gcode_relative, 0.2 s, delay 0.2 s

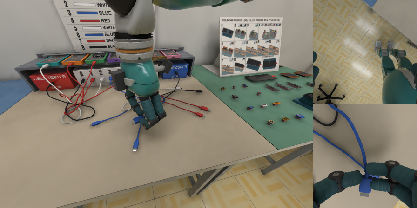R 320 -170 60, 0 0 -100, -100 8 0, 7, tips 0 -12 129, 12 9 130, -12 14 130. L 346 331 490, 0 0 -100, 0 -100 0, 126, tips 0 75 145, 12 -74 147, -12 -74 147. Base. Head -46 39. Camera 168 -61 256, 54 -56 -63, -72 -70 0

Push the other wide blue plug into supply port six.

T1 G91 G1 X17.8 Y-8.0 Z2.6 A0.1 B-0.2 C-17.5 S0.0
